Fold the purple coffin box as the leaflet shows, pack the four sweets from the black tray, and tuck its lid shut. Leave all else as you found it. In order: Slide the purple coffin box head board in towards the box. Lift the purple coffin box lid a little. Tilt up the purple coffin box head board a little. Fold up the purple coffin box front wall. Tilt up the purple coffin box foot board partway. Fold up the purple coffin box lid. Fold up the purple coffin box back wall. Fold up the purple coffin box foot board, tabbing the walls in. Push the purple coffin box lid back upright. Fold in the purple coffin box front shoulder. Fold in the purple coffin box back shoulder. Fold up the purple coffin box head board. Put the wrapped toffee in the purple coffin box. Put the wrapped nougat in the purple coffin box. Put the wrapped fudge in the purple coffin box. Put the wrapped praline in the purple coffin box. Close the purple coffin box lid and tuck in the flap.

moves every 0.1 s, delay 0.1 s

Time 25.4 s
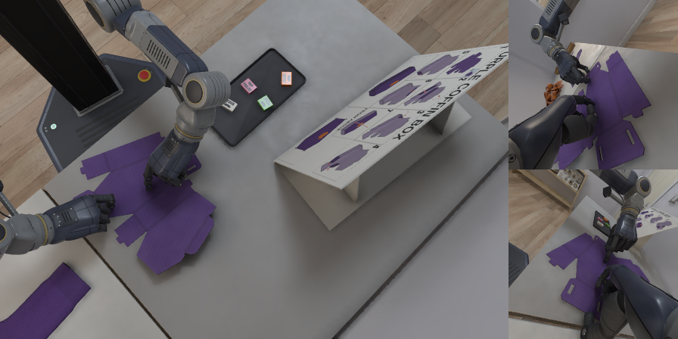C575 R416730287506600503587493550031t516515608i516577607m506543574r490540566l479539560e349691330 L458728308507596472580511559000t533422595i529392622m505460564r490462559l478463555e428693391

R506487505t500503499 Li500524504
R509487506
R512487507 Li500523504
R512488508
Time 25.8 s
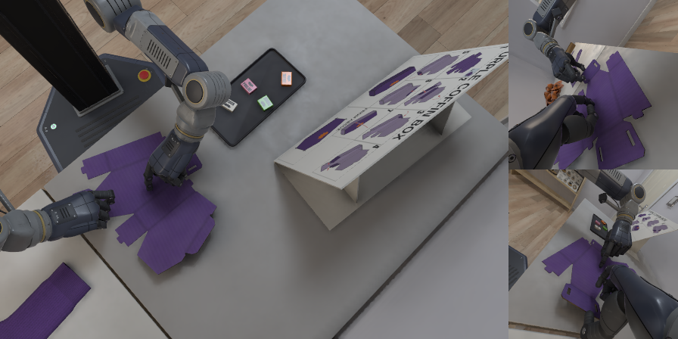C575 R418724288506600503587493550029t516516607i516577607m506543574r490540566l479539560e350691329 L458728308507596472580511559000t533422595i528393622m505460564r490462559l478463555e428693391

R506492505t500502499 Li500522504
R497494500500501500500 Li500522504
R491492500500507500500 Li500521504
R489491505500515500500t500499500
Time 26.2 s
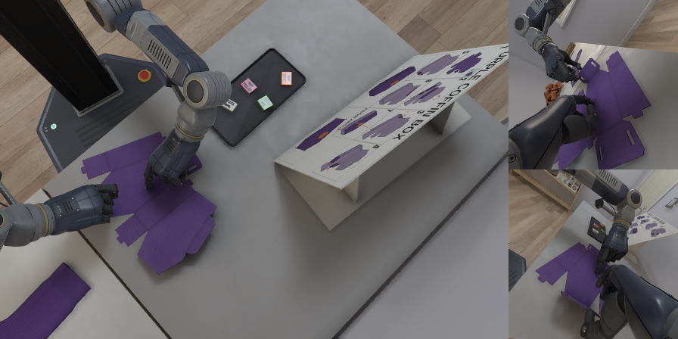C575 R420720290506600503587493549027t516518606i516577607m506543574r490540566l479539560e350690329 L458728308507596472580511559000t533422595i529392622m505460564r490462559l478463555e428693391

R491493514500524500500
R494495521500531500500 Li500521504
R495496523500534500500t500499500
R496497523500534500500 Li501520504
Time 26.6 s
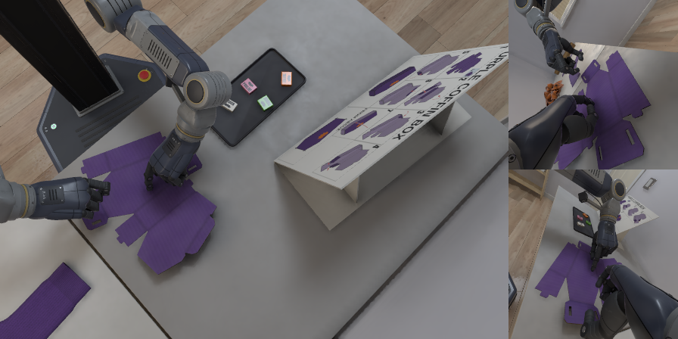C575 R416717295507600501598493517028t516518606i516577607m506543574r490540566l479539560e343694342 L458728308507596472580511560000t533422595i528392622m505460564r490462559l478463555e429693391

R500500523500534500500
R504503523500534500500
R508506522501534500500
R512508521501533500500 Li501520504
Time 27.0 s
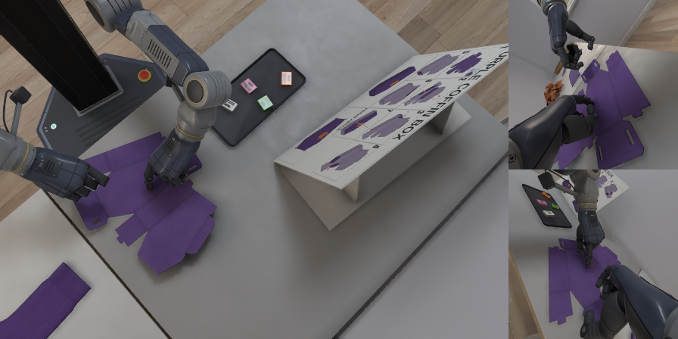C575 R415716305506600497593493465028t516517606i516577607m506543574r490540566l479539560e330693358 L458728308508596472579511560000t533422595i529391622m505460564r490462559l478463555e428693391

R515510521500533500500
R516512520500533500500 Li501519504
R516513519500532500500
R515514518500531500500
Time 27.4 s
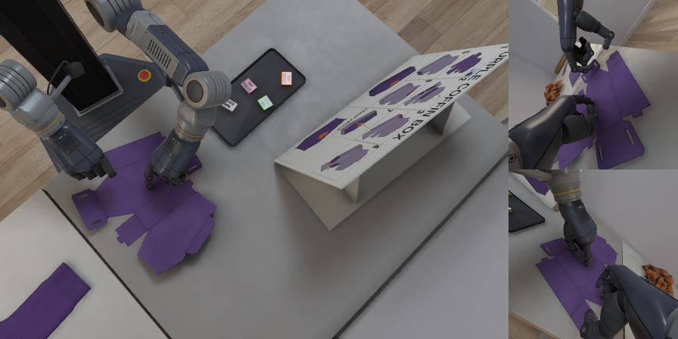C575 R421721315505600495565494424028t516517606i516577607m506543574r490540566l479539560e328693356 L458728308508596472579511560000t533422595i529391622m505460564r490462559l478463555e428693391

R510513511499522500500 Li501519504
R504513503499509500500
R501510501500502500500
hold
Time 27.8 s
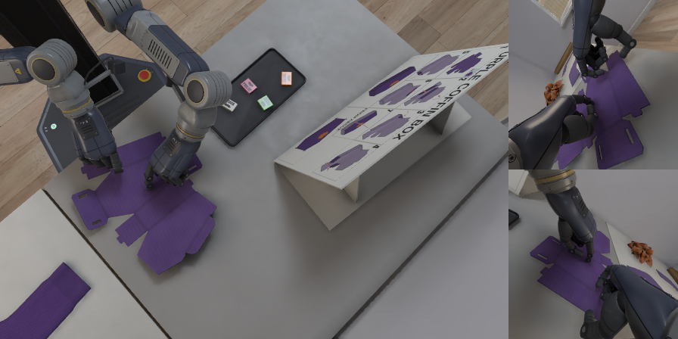C575 R425727320503600493538492408028t516517606i516577607m506543574r490540566l479539560e336694347 L459728308507596472579511560000t533422595i529390621m505460564r490462559l478463555e428693391

R500500500501500500500
R500500499
Li501519505
R501504500
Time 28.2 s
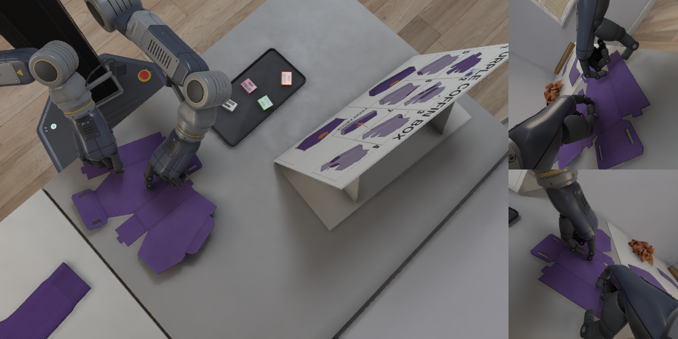C575 R425727320503600493537493408028t516517606i516577607m506543574r490540566l479539560e336694347 L459728308508596472579511560000t533422595i529391621m505460564r490462559l478463555e428693391

R503508502500501500500
R503508501
R501507500 Li501519504
R501505498
